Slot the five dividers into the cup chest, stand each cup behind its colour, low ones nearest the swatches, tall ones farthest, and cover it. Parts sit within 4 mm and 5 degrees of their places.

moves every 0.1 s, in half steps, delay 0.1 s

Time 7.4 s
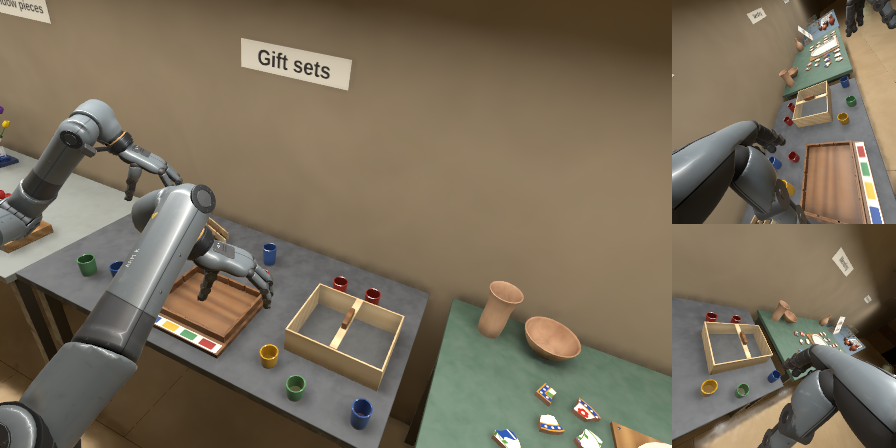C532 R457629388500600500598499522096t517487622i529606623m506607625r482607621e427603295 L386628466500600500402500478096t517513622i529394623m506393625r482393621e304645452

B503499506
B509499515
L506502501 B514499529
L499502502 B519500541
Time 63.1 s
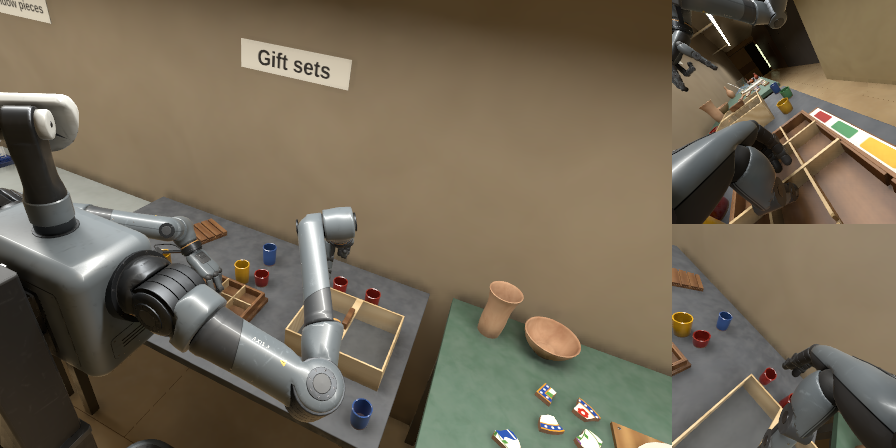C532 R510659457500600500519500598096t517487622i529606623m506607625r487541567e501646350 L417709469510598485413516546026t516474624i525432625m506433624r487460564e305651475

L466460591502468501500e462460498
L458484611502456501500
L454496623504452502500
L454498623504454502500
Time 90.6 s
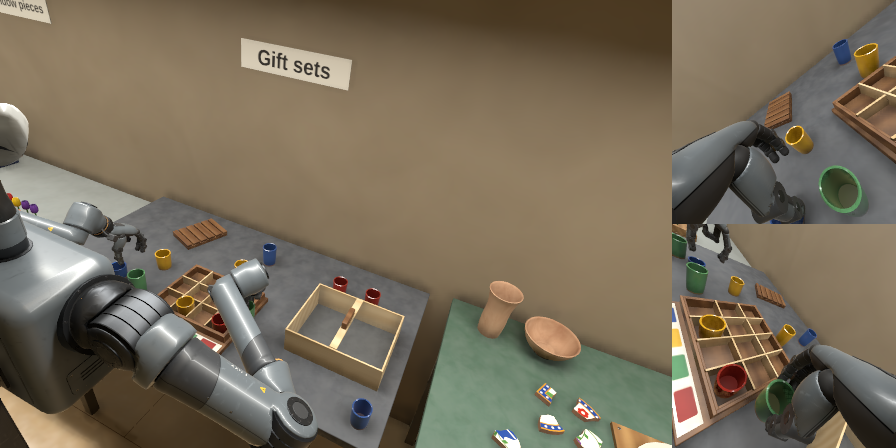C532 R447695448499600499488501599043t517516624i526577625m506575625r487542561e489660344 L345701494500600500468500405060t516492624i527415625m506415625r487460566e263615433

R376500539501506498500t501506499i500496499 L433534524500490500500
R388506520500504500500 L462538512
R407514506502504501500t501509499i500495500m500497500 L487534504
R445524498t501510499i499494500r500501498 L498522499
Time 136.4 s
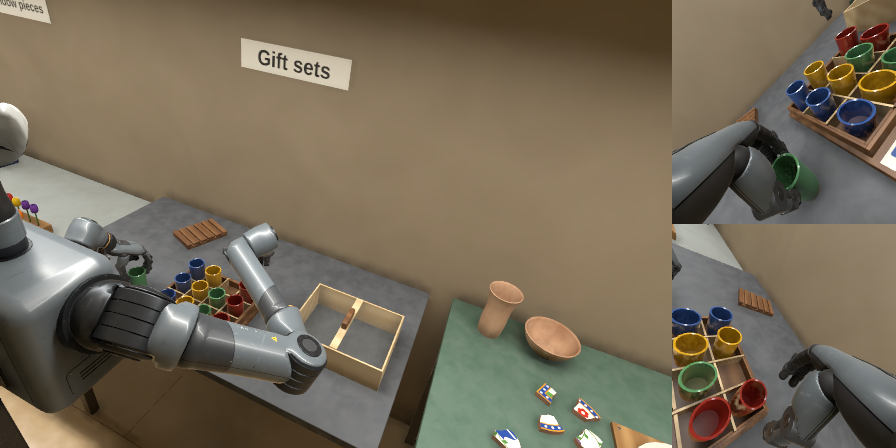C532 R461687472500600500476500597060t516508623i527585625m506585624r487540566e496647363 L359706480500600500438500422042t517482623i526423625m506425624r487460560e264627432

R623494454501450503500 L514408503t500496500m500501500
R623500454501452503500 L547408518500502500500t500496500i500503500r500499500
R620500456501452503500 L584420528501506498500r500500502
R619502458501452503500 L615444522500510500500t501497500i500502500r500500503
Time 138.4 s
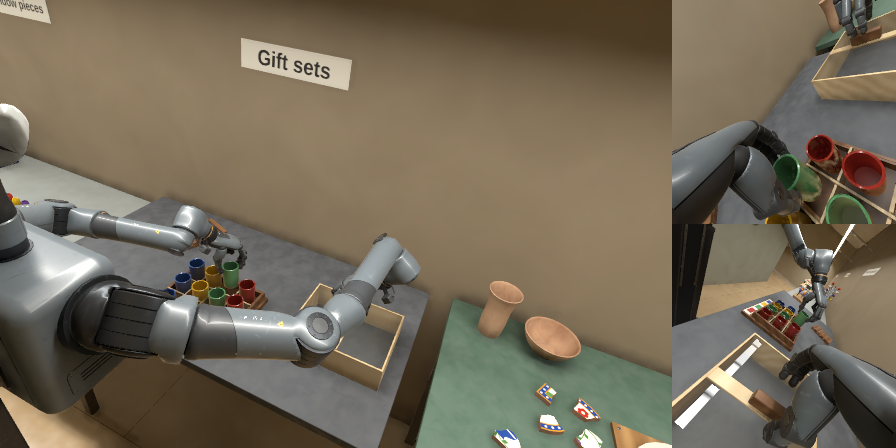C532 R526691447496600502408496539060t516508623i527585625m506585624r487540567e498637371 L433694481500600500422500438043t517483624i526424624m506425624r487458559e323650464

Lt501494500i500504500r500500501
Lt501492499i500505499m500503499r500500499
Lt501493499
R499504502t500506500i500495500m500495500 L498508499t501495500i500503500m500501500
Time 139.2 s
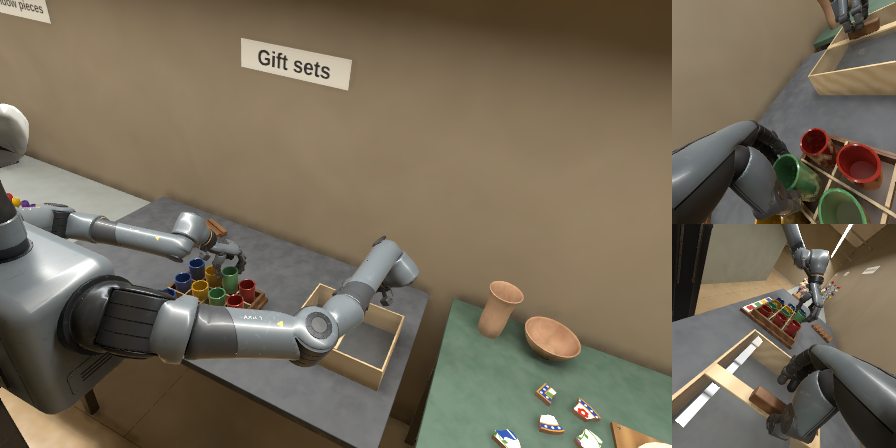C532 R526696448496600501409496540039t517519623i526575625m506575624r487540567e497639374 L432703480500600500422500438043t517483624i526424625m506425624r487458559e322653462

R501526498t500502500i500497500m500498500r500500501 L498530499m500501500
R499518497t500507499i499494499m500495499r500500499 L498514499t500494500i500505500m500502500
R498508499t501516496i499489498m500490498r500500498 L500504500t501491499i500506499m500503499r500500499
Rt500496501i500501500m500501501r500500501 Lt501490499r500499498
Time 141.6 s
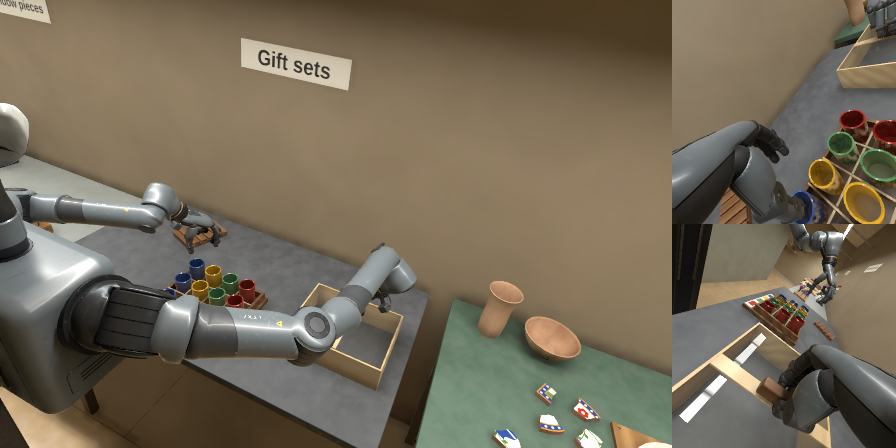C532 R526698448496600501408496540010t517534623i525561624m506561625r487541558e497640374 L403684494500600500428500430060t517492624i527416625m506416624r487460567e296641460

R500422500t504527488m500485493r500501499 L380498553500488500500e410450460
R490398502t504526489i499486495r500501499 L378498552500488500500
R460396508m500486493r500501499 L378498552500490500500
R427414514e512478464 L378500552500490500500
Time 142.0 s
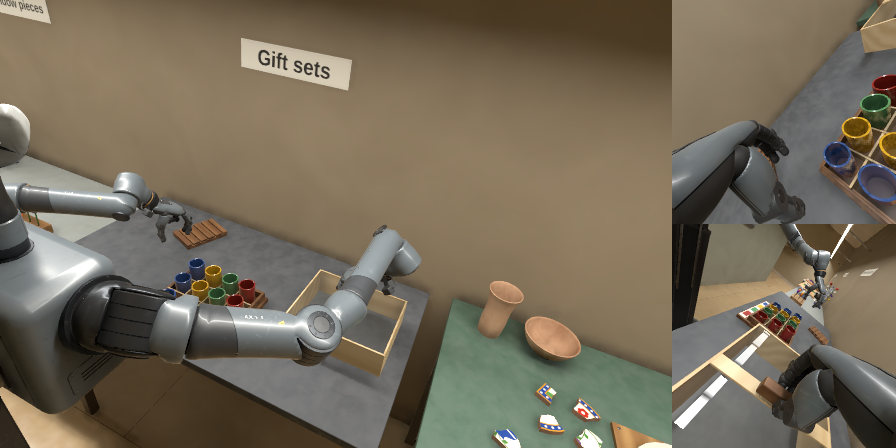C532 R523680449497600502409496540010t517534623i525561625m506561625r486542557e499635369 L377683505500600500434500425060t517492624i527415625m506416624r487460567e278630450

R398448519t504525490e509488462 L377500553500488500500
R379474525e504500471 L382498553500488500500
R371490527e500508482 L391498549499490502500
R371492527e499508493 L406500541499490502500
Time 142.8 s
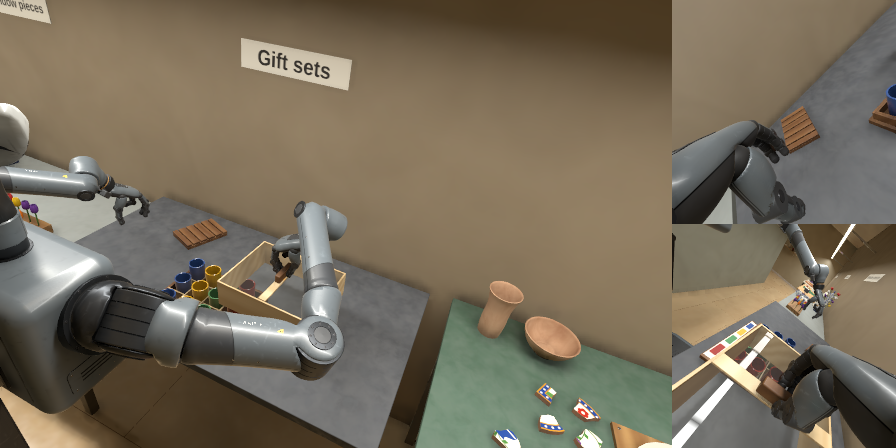C532 R470671460497600501408497540010t517534623i525561625m506560624r486543556e499637366 L342684522500600500443500418060t517492624i527415625m506416624r487460567e267614438

R373488526
R373488526e486512549 L501500498
R373490526e482510556
R376490526e477512560
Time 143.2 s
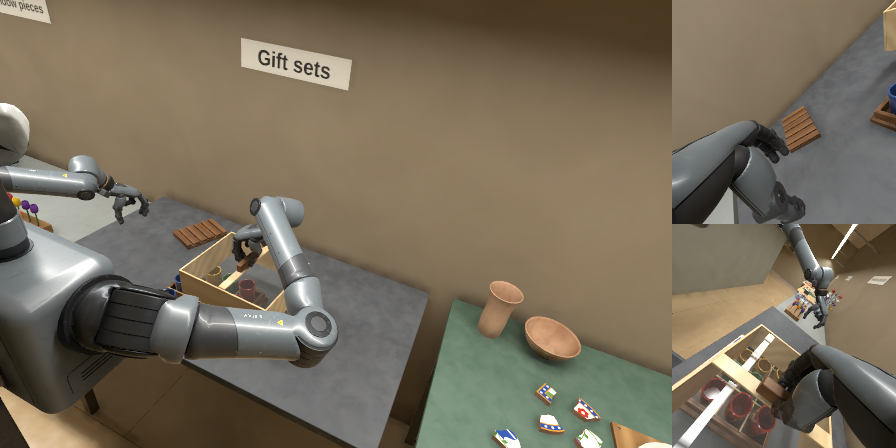C532 R443670466497600501408496540010t517534623i525561625m506560624r486543556e496640376 L342684522500600500443500418060t517492624i527416625m506416624r487460567e267614438

R394492521503500499500
R417494516
R443496511502500501500
R462500507
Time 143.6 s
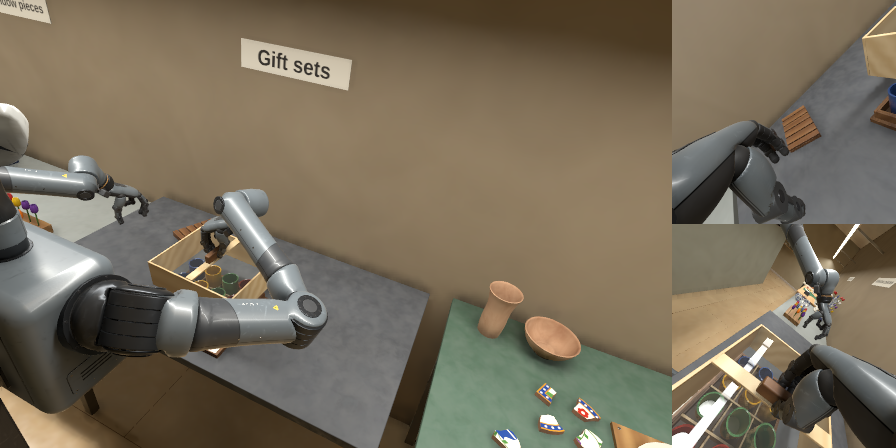C532 R424669470497600502408496540010t517534623i525561625m506560624r486543556e491642387 L342684522500600500443500418060t517492624i527416625m506416624r487460567e267614438

R472506506
R475512505
R483516502
R491518500
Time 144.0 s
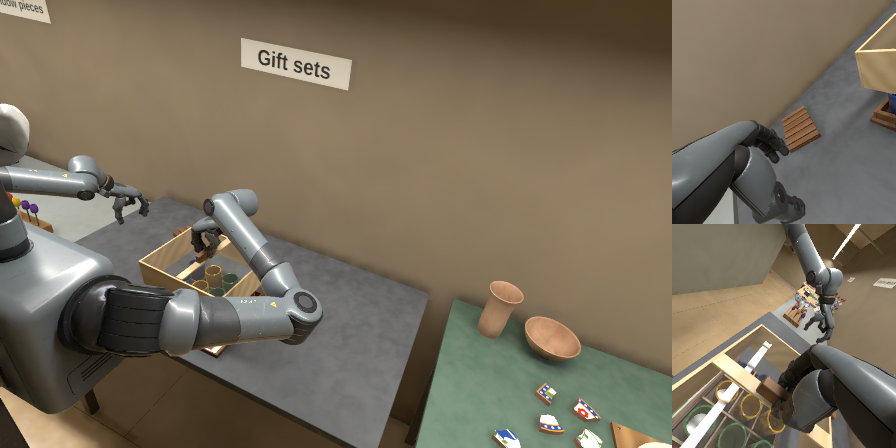C532 R418672471497600502408496540010t517534623i525561625m506560624r486543556e489644389 L342684522500600500443500418060t517492624i527415625m506416624r487460567e267614438

R498512499
hold
hold
Rt502526489m500487494
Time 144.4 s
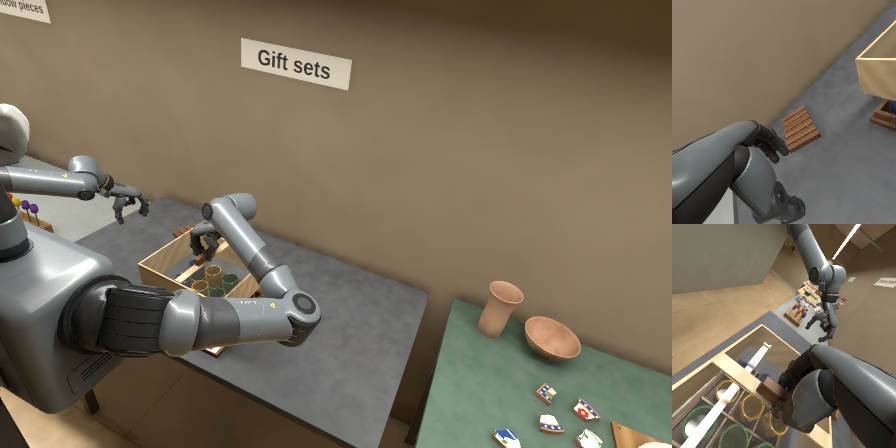C532 R418674471497600502408496540010t517534623i525561625m506560624r486543556e489645389 L342684522500600500443500418060t517492624i527415625m506416624r487460567e267614438

R501496498
R517496493500504500500
R538494488500510500500
R565492480500516500500
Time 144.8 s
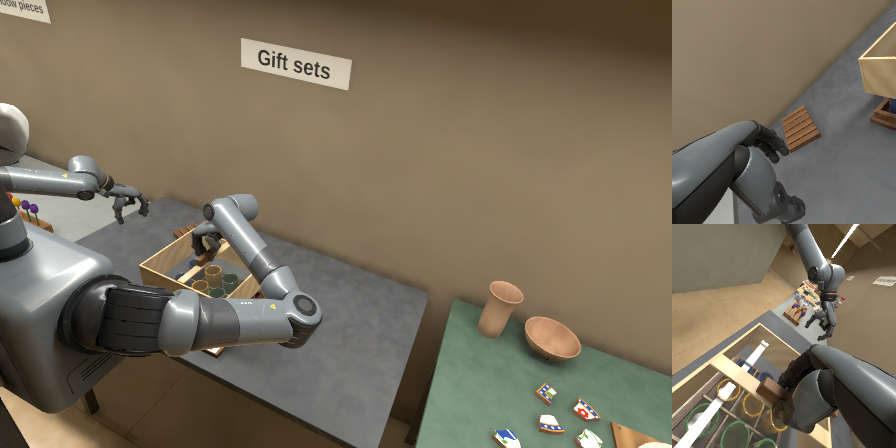C532 R422674470497600503410496543010t516534623i525560625m506560625r486543556e491644386 L342684522500600500443500418060t517492624i527416625m506416624r487460567e267614438

R587492471500522500500
R606490465500526500500
R618490460500528500500
R621490459500530500500t504525490e529458402
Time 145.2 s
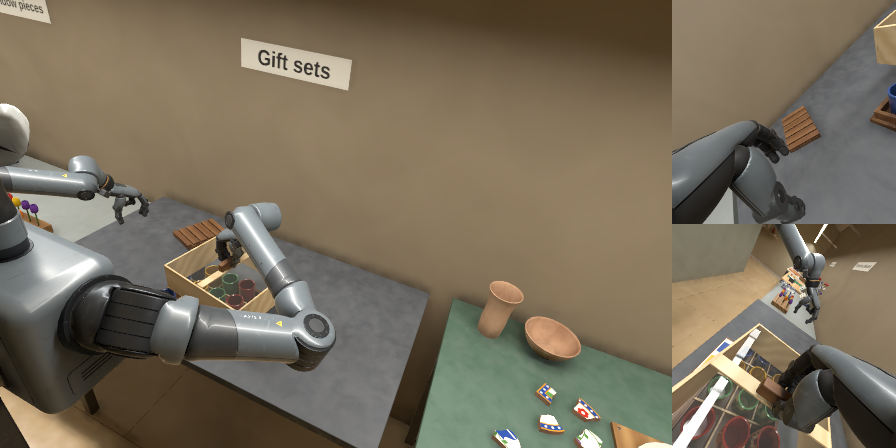C532 R447672462497600504421495561010t516534623i525560625m506560625r486543556e498640368 L342684522500600500443500418060t517492624i527416625m506416624r487460567e267614438

R620490461498530499500e520452409
R619488463498530499500e512452416
R620490461500530500500e505454421
R620490461500530500500e500448426
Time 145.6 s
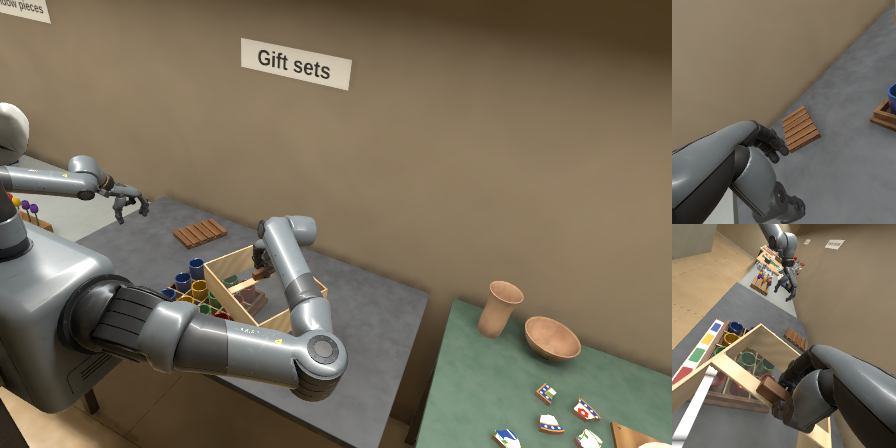C532 R474670454498600504437495578010t517534623i525560625m506560625r486543556e501630348 L342684522500600500443500418060t517492624i527415625m506416624r487460567e267614438

R617490462498528499500e497448437
R608490466498526499500e495456450
R593492469498522499500e496462464
R566494478501516498500
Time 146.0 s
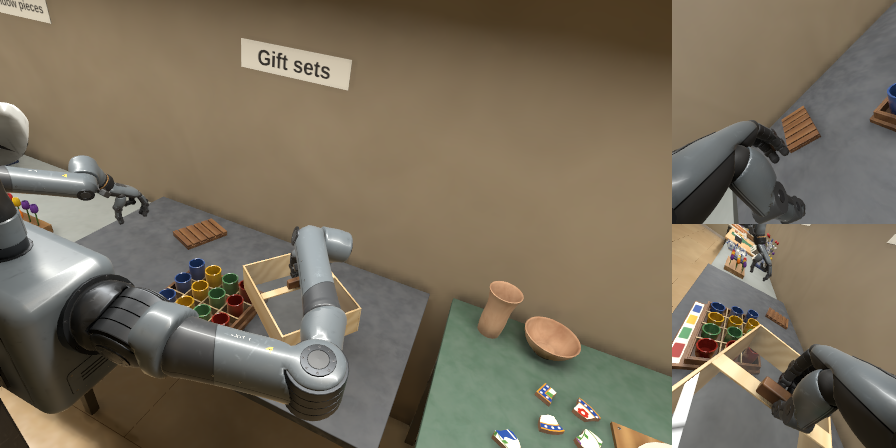C532 R496669447499600504452496588010t517534623i525560625m506560625r486543556e500620337 L342684522500600500443500418060t517492624i527416625m506416624r487460567e267614438

R540494487501512498500
R517496493
R505494498
hold
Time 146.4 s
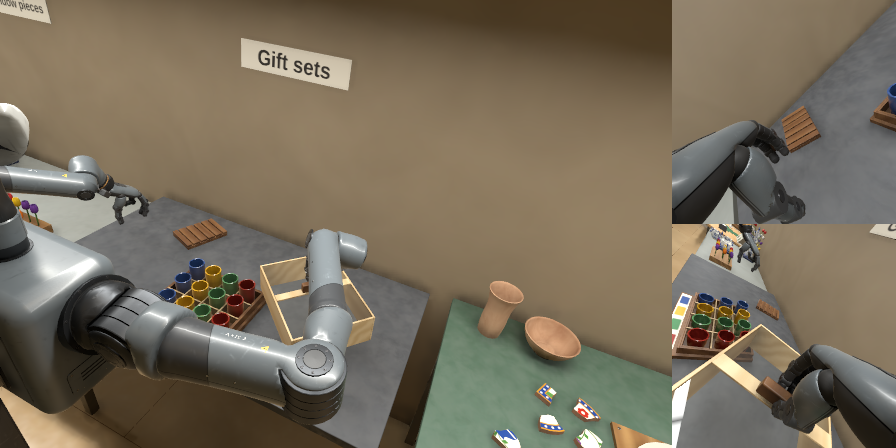C532 R499669445499600505456496590010t517534623i525560625m506560625r486543556e499618335 L342684522500600500443500418060t517492624i527415625m506416624r487460567e267613438

hold
L516502490500502500500
L537504481500506500500
L565506471502512501500
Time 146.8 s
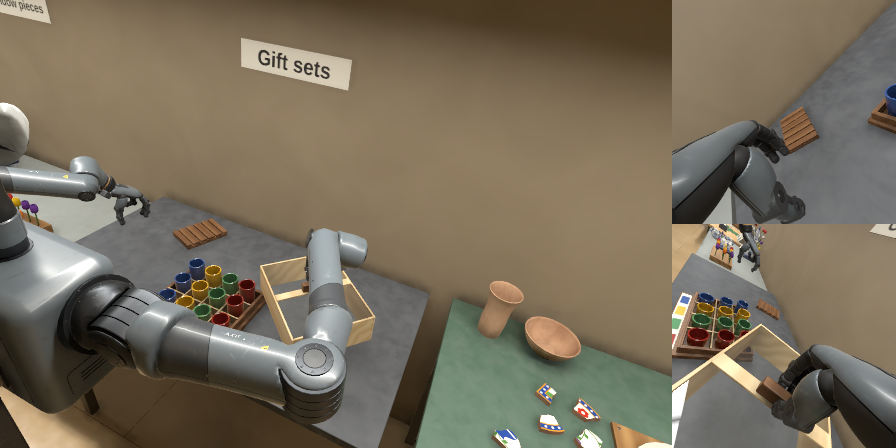C532 R499669446499600504456496590010t517534623i525560625m506560625r486543556e499618335 L347684519500600500441500419060t517492624i527416625m506416624r487460567e268615439

L588510460500516500500
L606512452500520500500
L615512447500522500500
L619512445500522500500
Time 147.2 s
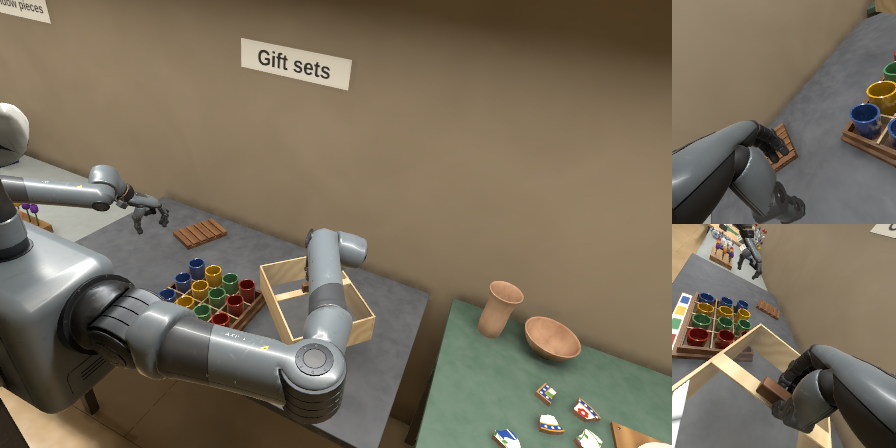C532 R499669446499600504456496590010t517534623i525560625m506560625r486543556e499618335 L367686510500600500431500428060t517492624i527416625m506416624r487460567e273627446

L620512443500522500500e559554547
L620512443500522500500
L619512445500522500500
L618514447500522500500
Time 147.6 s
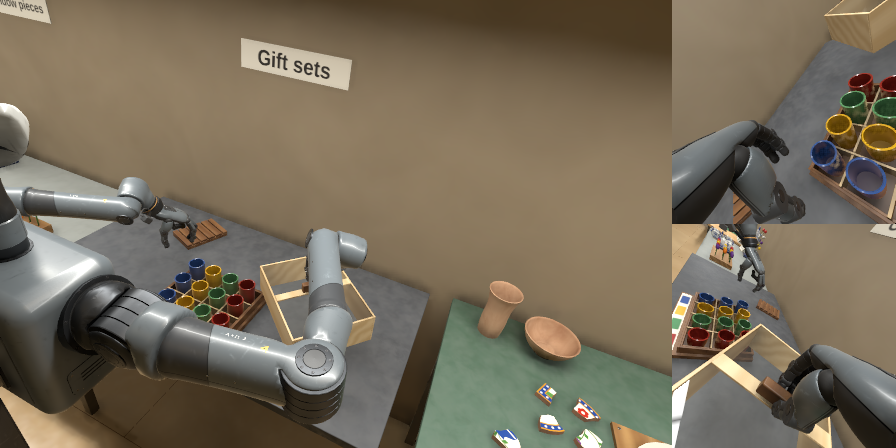C532 R499669446499600504456496590010t517534623i525560625m506560625r486543556e499618335 L397689496499600500419499442060t517492624i527416625m506416624r487460567e288639456

L618512447501522498500
L619512445501520498500
L616512446500520500500e596524528
L604514453500520500500
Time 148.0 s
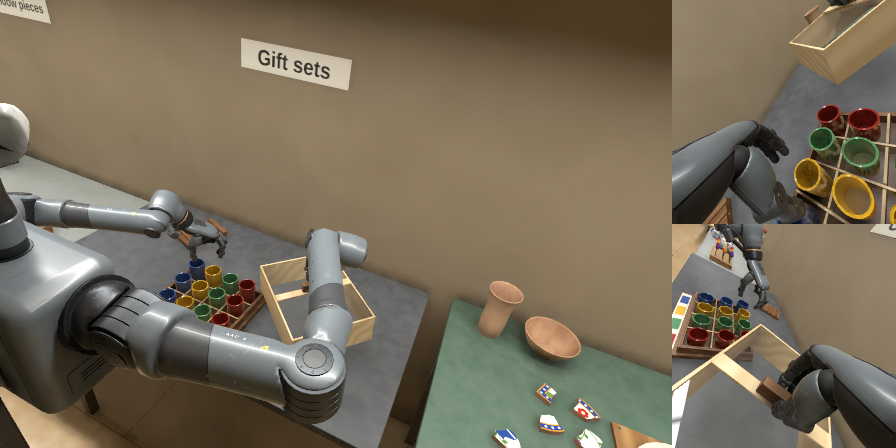C532 R499669446499600504456496590010t517534623i525560625m506560625r486543556e499618335 L423692484499600500410499455060t517492624i527415625m506416624r487460567e308647463

L586518461501518498500
L554524474501512498500
L525526486
R496496498 L505518496
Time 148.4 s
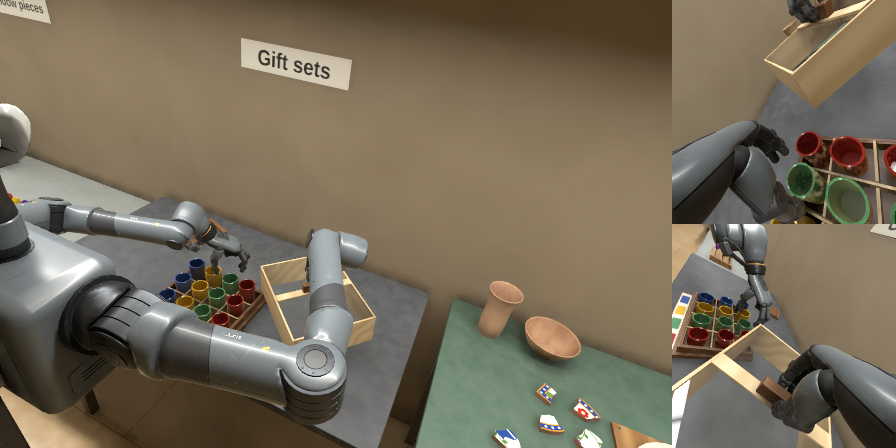C532 R500669445499600504456496590010t517534623i525560625m506560625r486543556e499618335 L433697479499600500408499462060t517492624i527415625m506416624r487460567e320650464

hold
hold
hold
Rt503524490
hold
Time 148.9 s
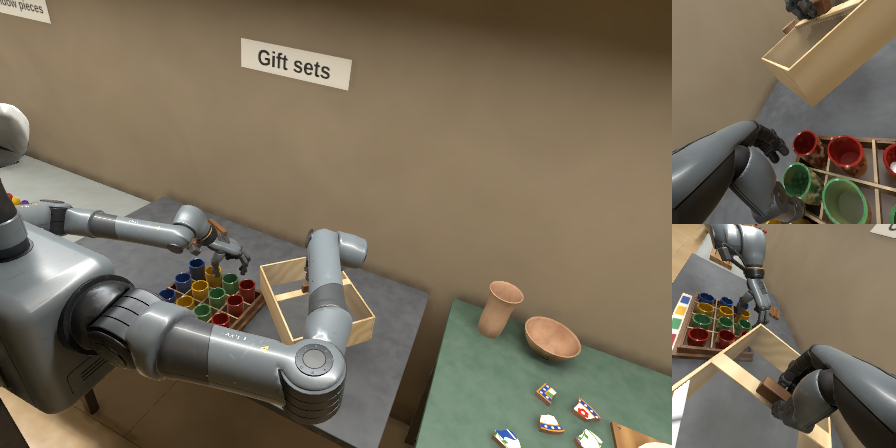C532 R499669445499600504456496590010t517534623i525560625m506560625r486543556e499618335 L433698480500600500408500462060t517492624i527415625m506416624r487460567e320650463

hold
L498498499
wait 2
L501514498
L502528496
L501534498
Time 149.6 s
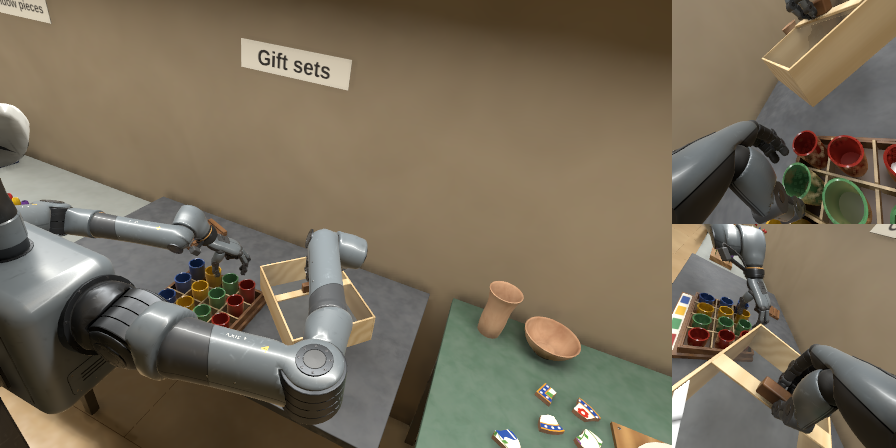C532 R499669445499600504456496590010t517534623i525560625m506560625r486543556e499618335 L433700479500600500408500462060t517492624i527415625m506416624r487460567e320652463

L500530500
L498518499
hold
hold
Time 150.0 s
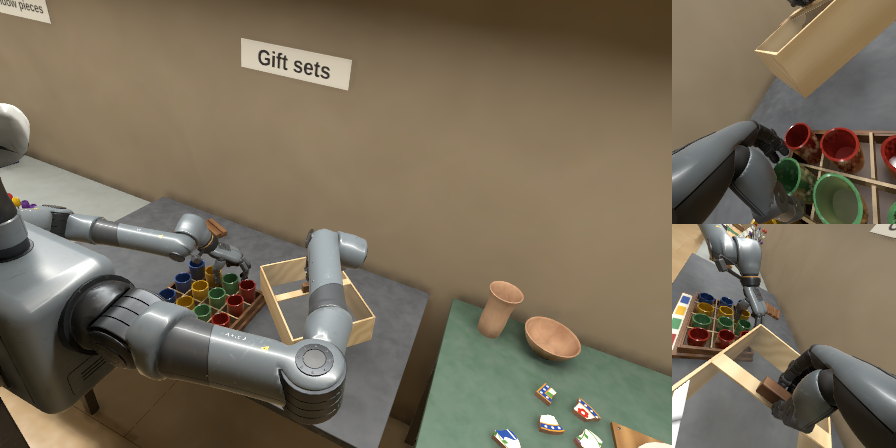C532 R499669445499600504456496590010t517534623i525560625m506560625r486543556e499618335 L433705479500600500408500462060t517492624i527415625m506416624r487460567e321654462

hold
Lt500495500i499505500m500505500
Lt500490500
Lt500495500i500505500m500505500
Lt500496500i500505500m500505500
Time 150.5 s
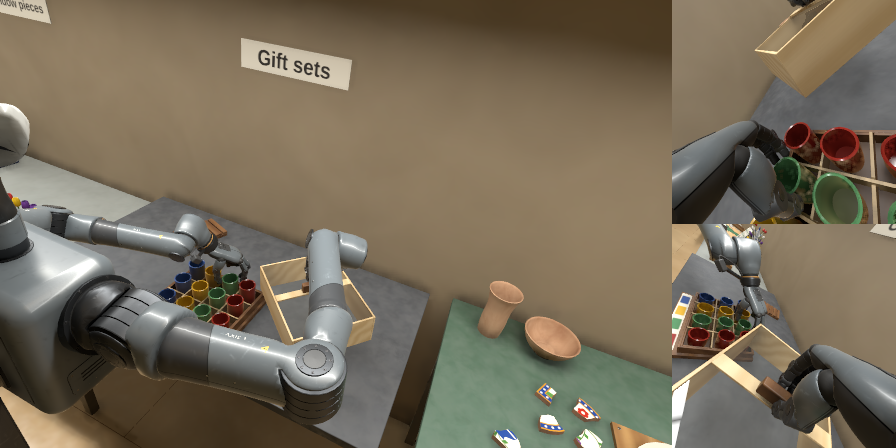C532 R499669445499600504456496590010t517534623i525560625m506560625r486543556e499618335 L433705479500600500408500462049t517485624i527420625m506420624r487460567e321654462

Li500501500m500501500
Lt501485498i499507499m500506499r500500498
Lt502472493i499513498m500512497r500500497
Lt503466490i499517497m500516495
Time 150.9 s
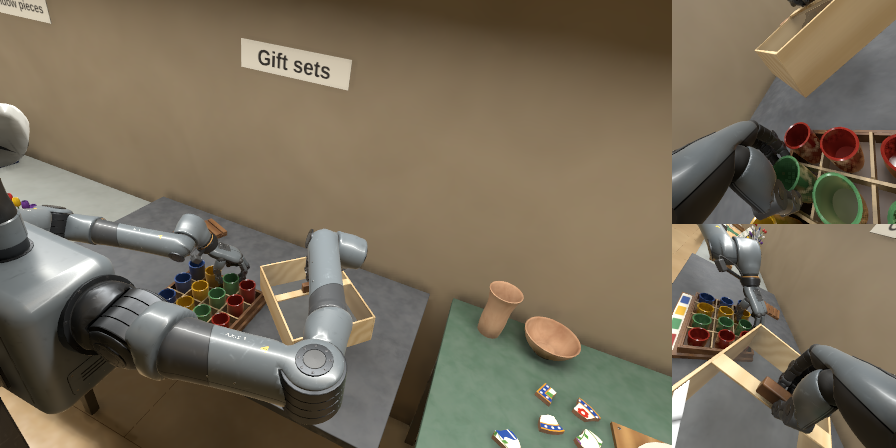C532 R499669445499600504456496590010t517534623i525560625m506560625r486543556e499618335 L433705479500600500408500462042t517481623i526423624m506423624r487460564e321654462

L498492499t502473493i499515498m500514496r500500497
L498478499t502477495i499514498m500513497r500500497
L500458500t502483497i499511499m500510498
L501438498t501488498i499508499m500508499r500500497
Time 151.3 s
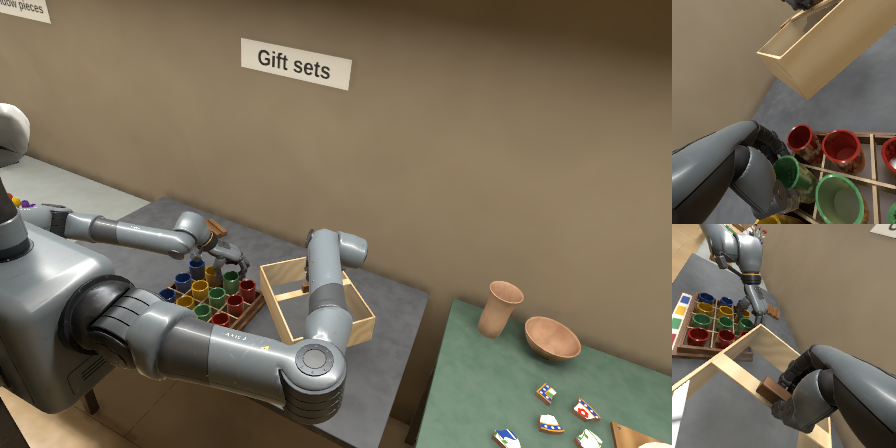C532 R499669445499600504456496590010t517534623i525560625m506560625r486543556e499618335 L433700479500600500408500462042t516481624i526424625m506423624r487460561e320652463

L497438501t501491499i500506499m500506499
L496460507t501493499i500504499m500504499r500499497
L495488509t501495499i500503499m500503499e497486505
L497510505t501496500i500502500r500499499
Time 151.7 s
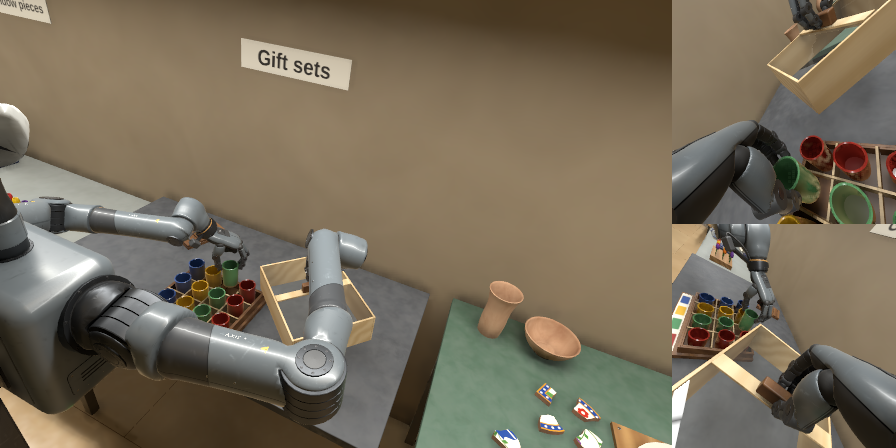C532 R499669445499600504456496590010t517534623i525560625m506560625r486543556e499618335 L433692480500600500408500462043t517483624i526424624m506423624r487459558e320648465

L497516501t501495499i500503500r500500501
L498510499t501491499i500504500m500504499
Lt500488498i500506499m500505499r500499500
Lr500499499
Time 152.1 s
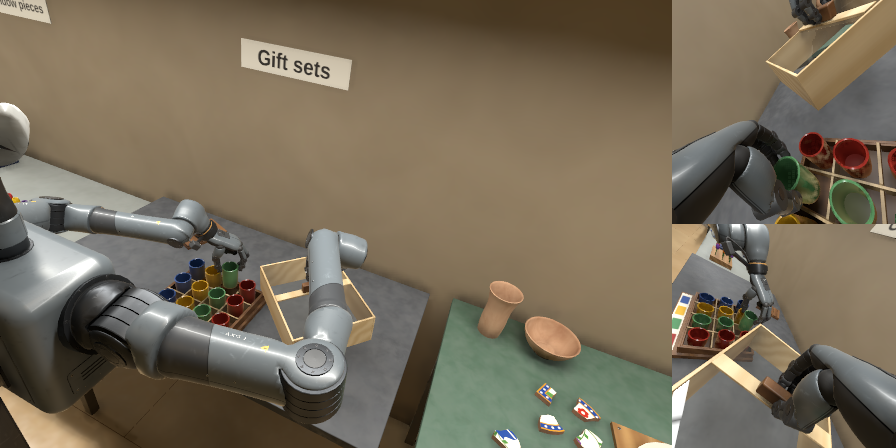C532 R499669445499600504456496590010t517534623i525560625m506560625r486543556e499618335 L433694481500600500408500462043t517483624i526424625m506424624r487458559e320648464

Lm500506499r500499498
L499508497m500505499
L499522497t501490499i500505500
L499536497
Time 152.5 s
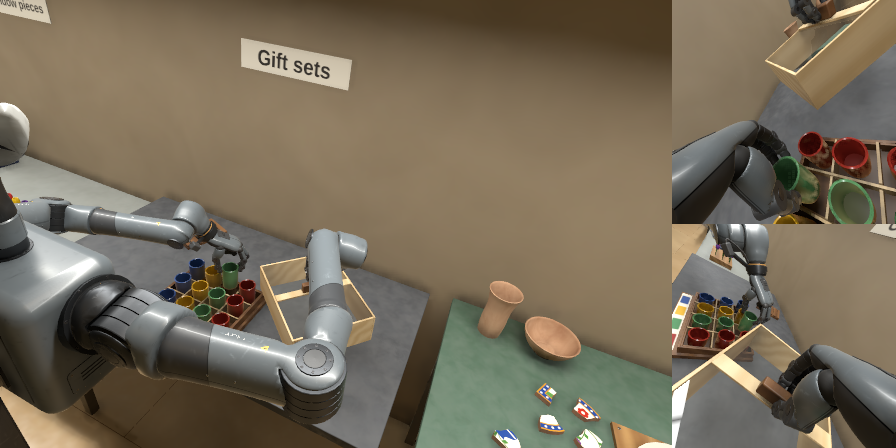C532 R499669445499600504456496590010t517534623i525560625m506560625r486543556e499618335 L433696481500600500408500462043t516483624i526424625m506424624r486457557e320650464

L499542497t501491499
L498538499i500504499m500504499
L498528499t501493499
L498516499t501494499i500503499m500503499r500500501
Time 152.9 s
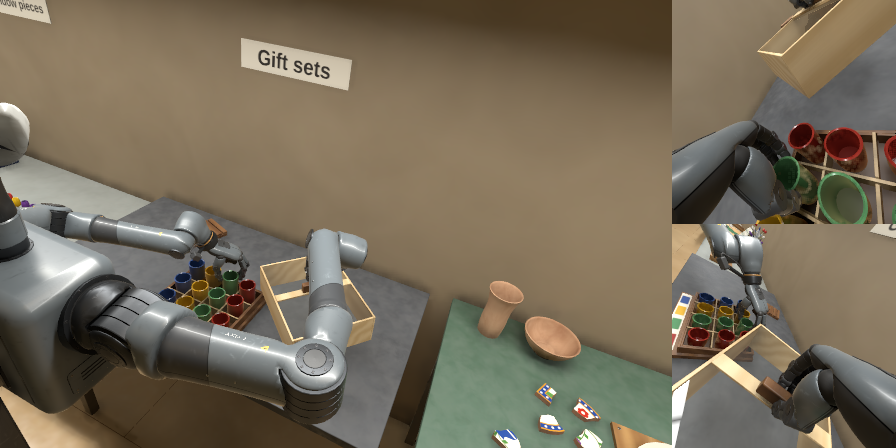C532 R499669445499600504456496590010t517534623i525560625m506560625r486543556e499618335 L433705480500600500408500462043t517483624i526424625m506424624r486457557e320653462

hold
Lt501489499i500504500m500504500
L500502500t501485498i500506499m500506499
Lt501483497i500507499m500507498r500500499
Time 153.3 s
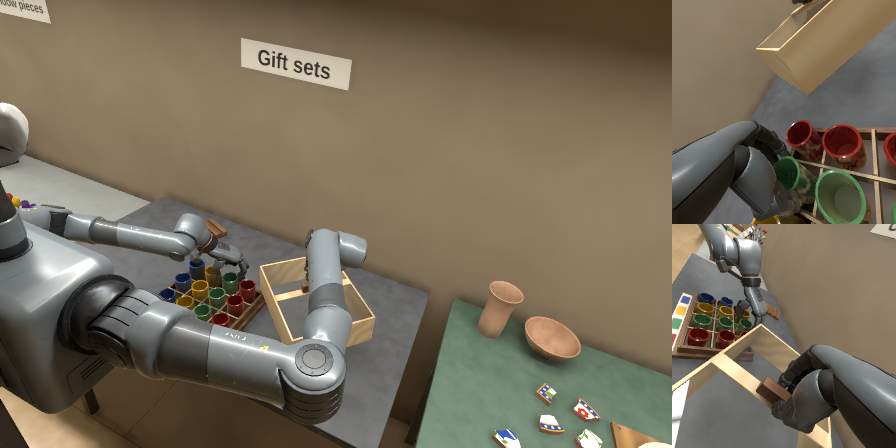C532 R499669445499600504456496590010t517534623i525560625m506560625r486543556e499618335 L433705480500600500408500462043t517483623i526425624m506424624r486457558e320653462

Lt501492499i500503499m500503499
Lt500501500i500499500m500499500r500500501
Lt500502500i500499500m500499500r500500501
L500502500t500502500i500498500m500498500
Lt500502500i500497500m500497500
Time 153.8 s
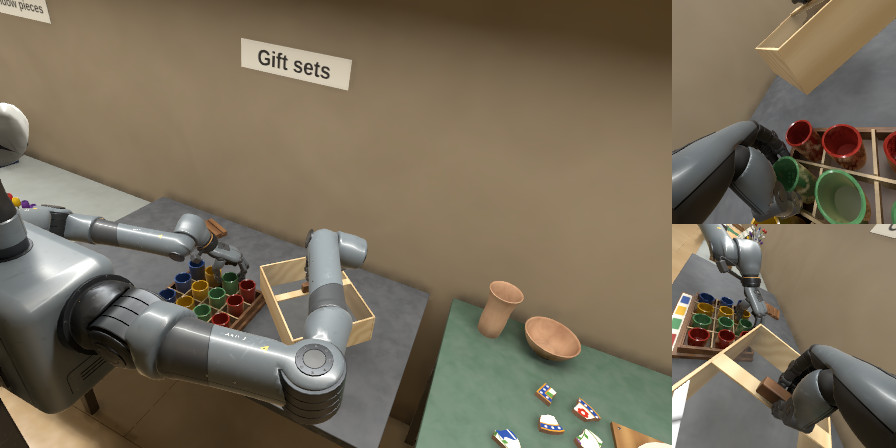C532 R499669445499600504456496590010t517534623i525560625m506560625r486543556e499618335 L433705480500600500408500462046t517486623i526423624m506423624r486457558e320653462

Lt500502500i500497500m500497500
Lt500506500i501493500m500494500r500501503
Lt500505500r500501505
Lm500496500r500501505
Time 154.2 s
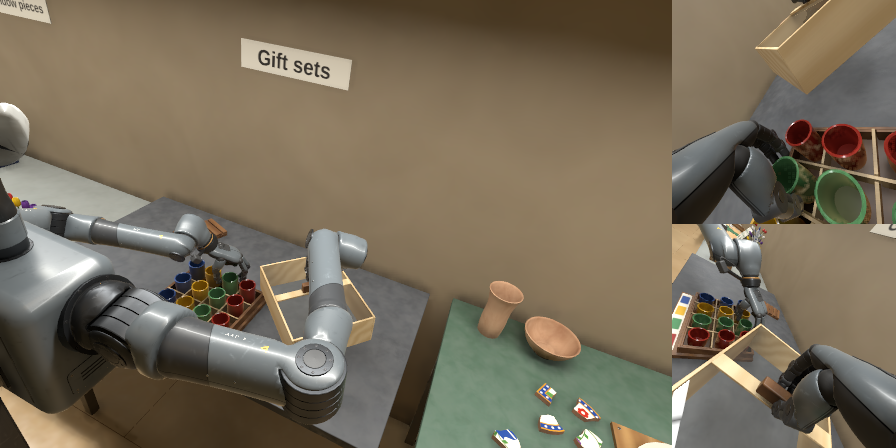C532 R499669445499600504456496590010t517534623i525560625m506560625r486543556e499618335 L433705480500600500408500462057t516490623i527417624m506417624r487458561e320654462

Lr500501505
Lr500501504
hold
hold
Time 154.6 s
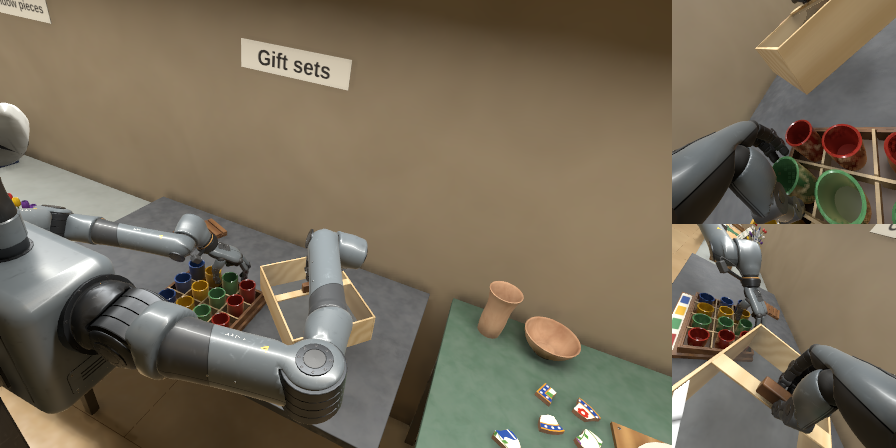C532 R499669445499600504456496590010t517534623i525560625m506560625r486543556e499618335 L433705480500600500408500462060t516492623i527415624m506415624r487460566e320654462

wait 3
R489496503500498500500 L498490499
R473496508500494500500 L498470499
R449496516500486500500 L497442501
R424496524499480502500 L493416501
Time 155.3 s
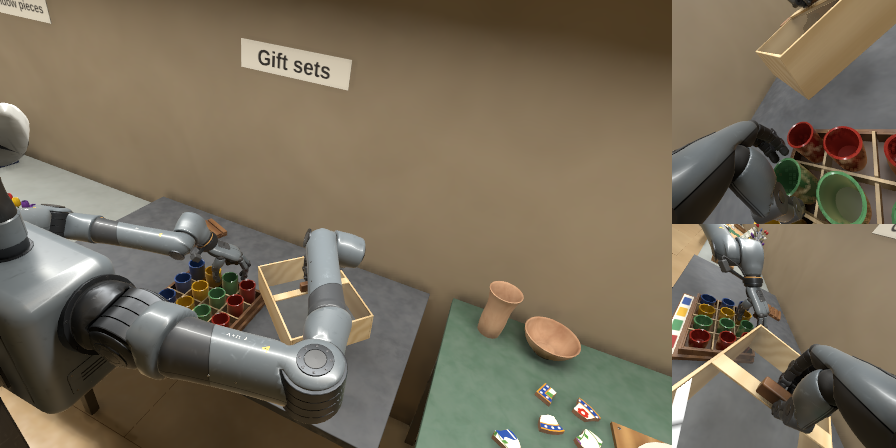C532 R496669447499600504453496588010t517534623i525560625m506560625r486543556e500620337 L433701480500600500408500462060t516492623i527415624m506415624r487460566e320651463

R403496531499474502500 L469412511500494500500e473456517
R387494536499470502500 L431428529500486500500
R379494538500468500500 L398456544498482499500
R375494541500468500500 L383480552498480499500
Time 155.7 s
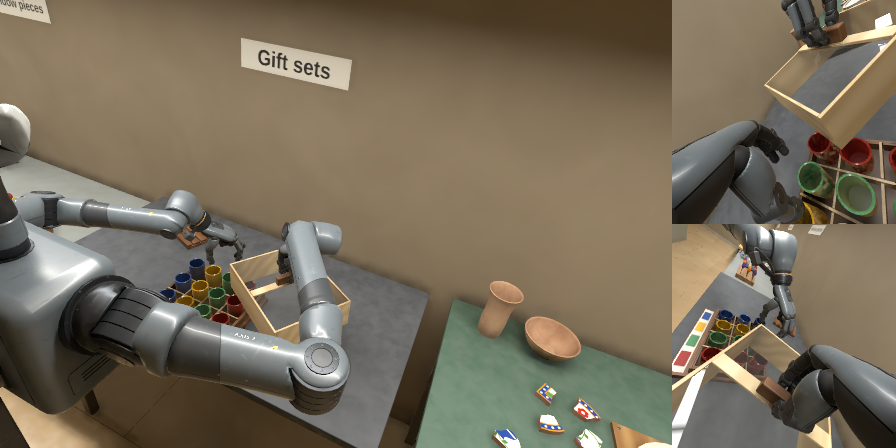C532 R471669455497600503434496575010t517534623i525560625m506560625r486543556e501630349 L420684486500600500411500454060t516492623i527415624m506415624r487460566e308643464

R376496539499468502500 L377496553500478500500
R379496538499468502500 L378500552499478502500
R381496537499468502500e480528594 L381500551499478502500
R384496536499470502500e472522596 L380500553500478500500
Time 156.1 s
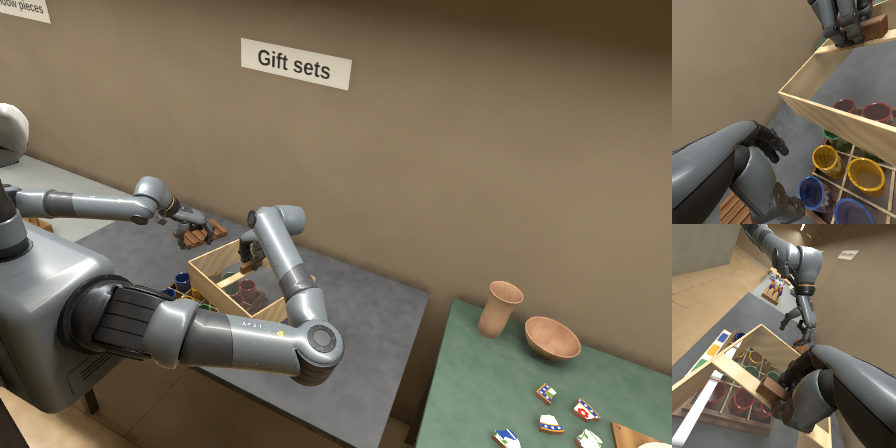C532 R447669462496600501419497559010t517534623i525560625m506560625r486543556e498638370 L397683497500600500419500442060t516492623i527415624m506415624r487460566e287637456

R393496532499470502500e469516590 L378500552500478500500
R412496526499472502500 L377498553500478500500
R435498520501478503500 L380498553500478500500
R457502514501486503500 L383498552500478500500e455440456
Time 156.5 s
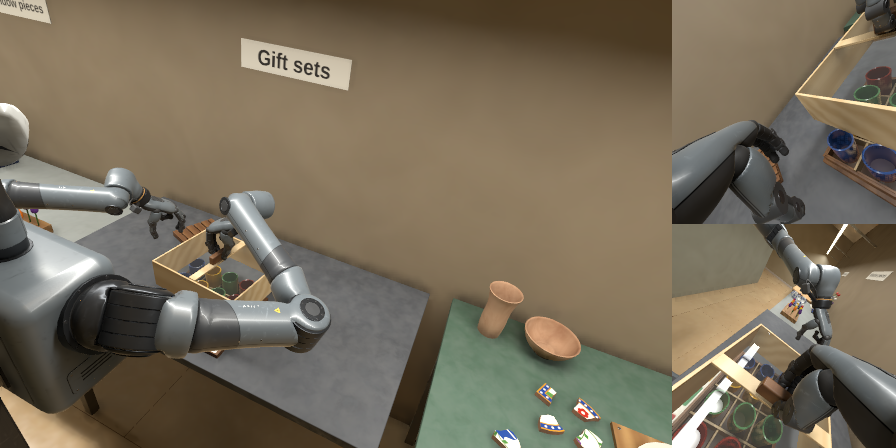C532 R425669470495600499408496539010t517534623i525560625m506560625r486543556e491641387 L367684510501600500431500428060t516492623i527415624m506415624r487460566e273626446

R470506509 L389498548500480500500e465440464
R475510505500498500500 L398496544499482502500
R480514503 L418498536499484502500
R489518503t502524491i499485494 L444498525502488501500
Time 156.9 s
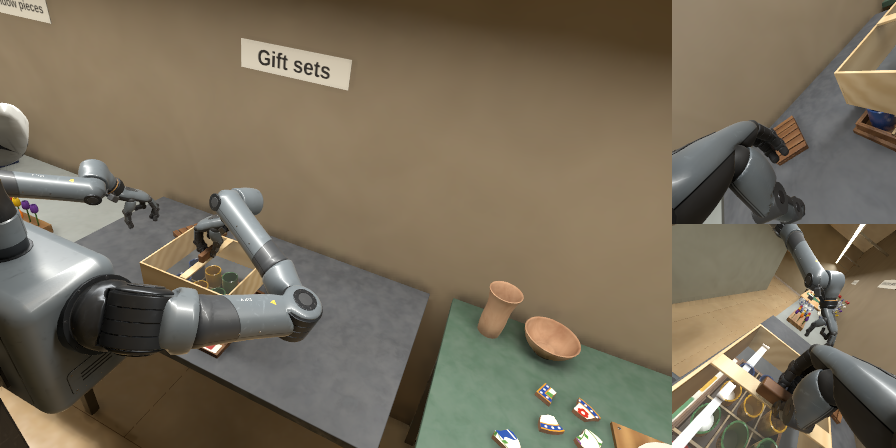C532 R419672471495600498407496536010t517534623i525560625m506560625r486543556e489643391 L346683520500600499442500419060t516492623i527415624m506415624r487460566e267616439

R497516501 L468500513
hold
R501498498 L498498499
hold
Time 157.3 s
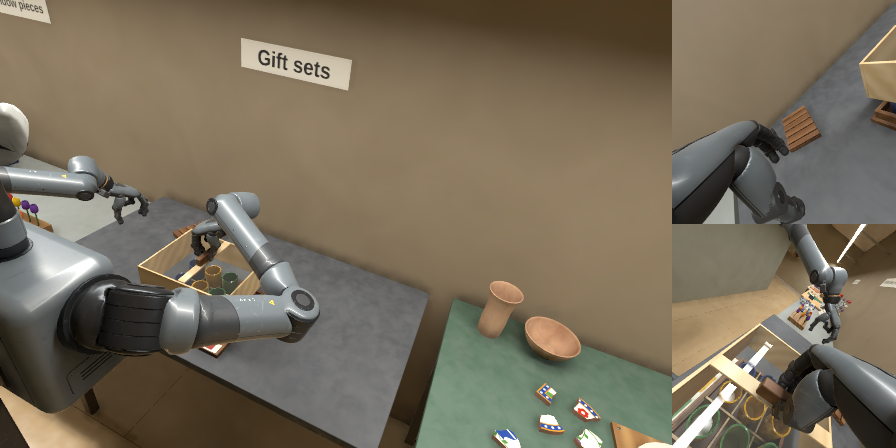C532 R419674472495600498407496536010t516533623i525560624m506560625r486543556e488644391 L342684522500600500444500417060t516492623i527415624m506415624r487460566e267614438

hold
R496508498502506496500i499487495m500488495
R495522497503510495500
R497536496504508497500
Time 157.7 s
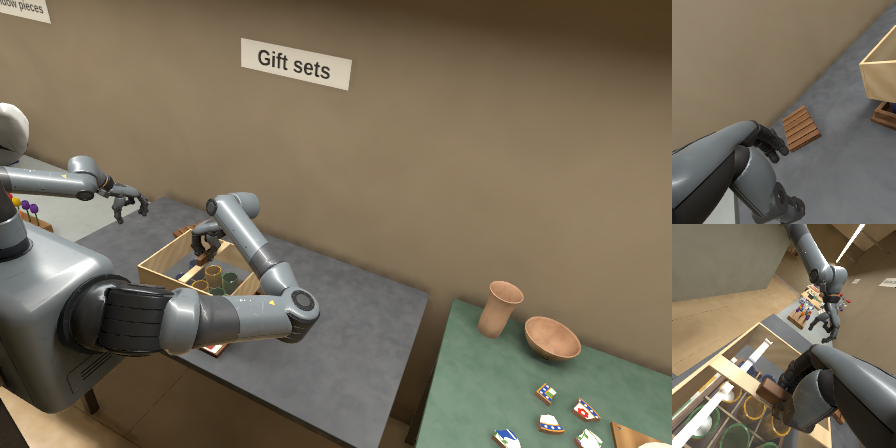C532 R418676472497600499408497539010t516533623i525559624m506560625r486543556e488645390 L341684522500600500444500417060t516492623i527415624m506415624r487460566e267614438

R499542497t504524491m500488494
R499542497
R500534500i499488495
R500518500t503523491m500489495
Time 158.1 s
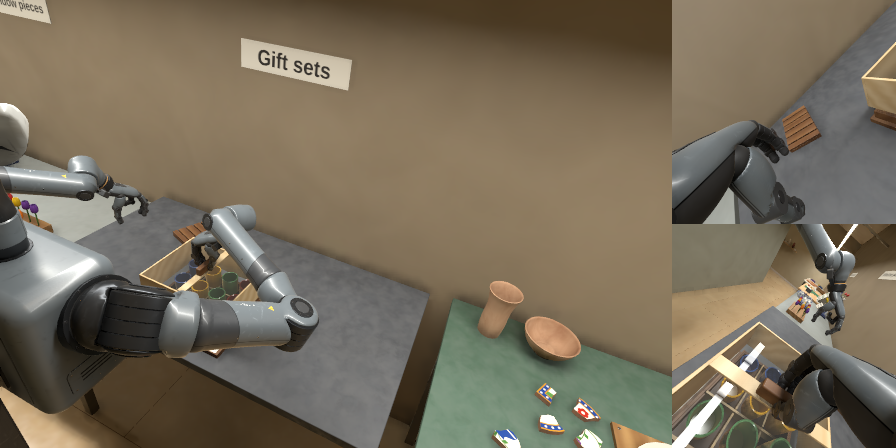C532 R418685471497600501409497541010t516533623i525560624m506560625r486543556e488649388 L342683521500600500444500417060t516492623i527415624m506415624r487460566e267614438

hold
hold
Rt503525490i499487495m500488494
hold
